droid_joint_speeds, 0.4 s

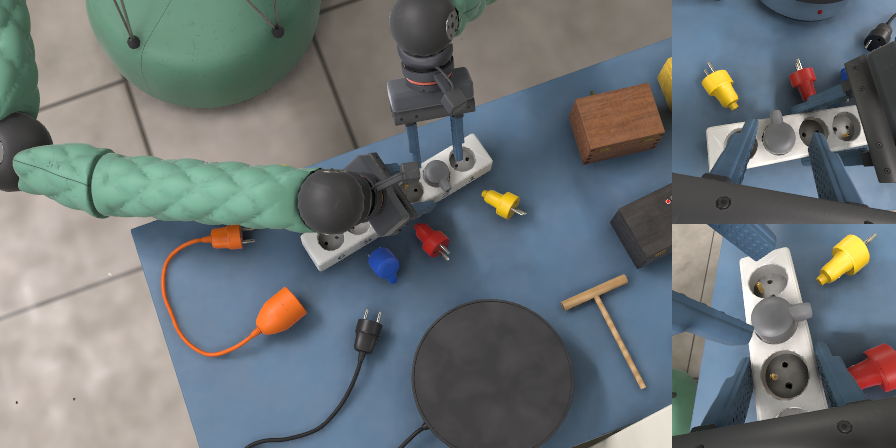R joints 70 19 -64 83 -87 75 -42, 854 131 835, -9 63 -77, 99 14 0, 55. L joints 52 33 -37 113 -137 97 34, 839 171 901, 58 -14 -80, -23 -97 0, 48. Torso joints 498. Camera 1304 -104 2395, -28 7 -96, 39 92 -5

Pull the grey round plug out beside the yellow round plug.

[0.00, 0.00, 0.00, 0.00, 0.00, 0.00, 0.00, 0.59, -0.07, -0.01, -0.06, -0.05, -0.11, -0.10, 0.02, 0.56, 0.000]
